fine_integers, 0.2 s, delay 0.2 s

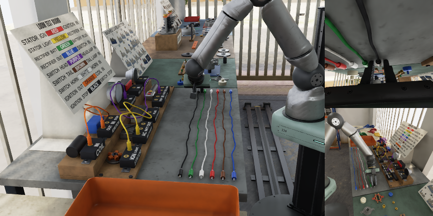R 207 -421 16, -58 -46 -67, 62 -78 0, 20. Base. Camera 1241 560 527, -59 -71 -39, -75 65 -5
20691,-42064,1565,25022,8777,-11062,2009,0,0,0

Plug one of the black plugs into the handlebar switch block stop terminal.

20766,-42120,1568,25021,8776,-11054,9,-7,-9,-1
